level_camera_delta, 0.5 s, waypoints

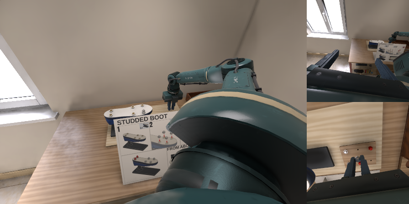R 111 514 598, -1 100 1, 96 1 27, 15. L -374 32 -198, -15 45 88, 99 13 11, 110. Base. Head -54 38. Camera 632, 0 62 79, 100 0 0

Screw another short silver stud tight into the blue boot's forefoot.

R476414498501391499485 L500500500 B500500500
